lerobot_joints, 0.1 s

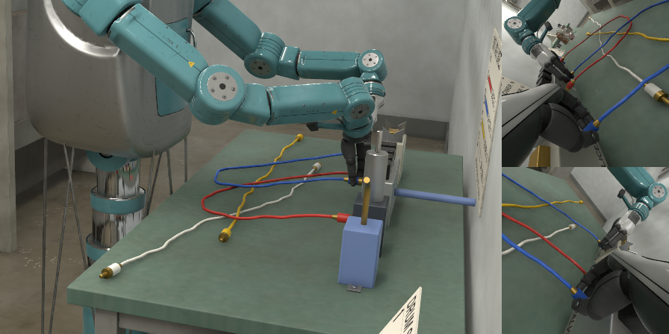R joints 54 0 -46 54 64 -68 -64, 530 36 62, 11 3 -99, -2 100 3, 12, tips 15 32 124, 21 59 125, 3 59 125. L joints 44 30 -25 64 76 -83 -85, 528 252 62, 13 -3 -99, -3 100 -4, 12, tips 15 -32 124, 21 -59 125, 5 -60 125. Torso joints 399. Base. Camera 703 -1625 567, -23 93 -29, 97 25 6
{"right_j1.pos": 54.1, "right_j2.pos": 0.3, "right_j3.pos": -45.5, "right_j4.pos": 53.6, "right_j5.pos": 64.3, "right_j6.pos": -67.8, "right_j7.pos": -63.7, "right_grip.pos": 13, "right_thumb_x.pos": 14.9, "right_thumb_y.pos": 31.6, "right_thumb_z.pos": 124.0, "right_index_x.pos": 21.1, "right_index_y.pos": 59.0, "right_index_z.pos": 125.1, "right_middle_x.pos": 3.4, "right_middle_y.pos": 59.0, "right_middle_z.pos": 124.7, "left_j1.pos": 43.7, "left_j2.pos": 29.7, "left_j3.pos": -25.3, "left_j4.pos": 64.3, "left_j5.pos": 76.2, "left_j6.pos": -82.7, "left_j7.pos": -84.8, "left_grip.pos": 13, "left_thumb_x.pos": 15.1, "left_thumb_y.pos": -32.4, "left_thumb_z.pos": 124.3, "left_index_x.pos": 20.7, "left_index_y.pos": -59.3, "left_index_z.pos": 125.0, "left_middle_x.pos": 4.8, "left_middle_y.pos": -59.7, "left_middle_z.pos": 125.0, "t1.pos": 399.3, "forward.pos": 0.0, "left.pos": 0.0, "turn_left.pos": 0.0}

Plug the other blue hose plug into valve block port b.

{"right_j1.pos": 54.3, "right_j2.pos": 0.2, "right_j3.pos": -45.4, "right_j4.pos": 52.9, "right_j5.pos": 64.4, "right_j6.pos": -67.6, "right_j7.pos": -64.1, "right_grip.pos": 0, "right_thumb_x.pos": 15.9, "right_thumb_y.pos": 49.6, "right_thumb_z.pos": 118.6, "right_index_x.pos": 20.1, "right_index_y.pos": 47.5, "right_index_z.pos": 121.1, "right_middle_x.pos": 4.1, "right_middle_y.pos": 53.6, "right_middle_z.pos": 122.7, "left_j1.pos": 43.8, "left_j2.pos": 29.6, "left_j3.pos": -25.3, "left_j4.pos": 63.9, "left_j5.pos": 76.2, "left_j6.pos": -82.6, "left_j7.pos": -84.9, "left_grip.pos": 0, "left_thumb_x.pos": 16.2, "left_thumb_y.pos": -49.3, "left_thumb_z.pos": 119.2, "left_index_x.pos": 19.9, "left_index_y.pos": -48.5, "left_index_z.pos": 121.1, "left_middle_x.pos": 4.8, "left_middle_y.pos": -54.7, "left_middle_z.pos": 123.0, "t1.pos": 399.3, "forward.pos": 0.0, "left.pos": 0.0, "turn_left.pos": 0.0}
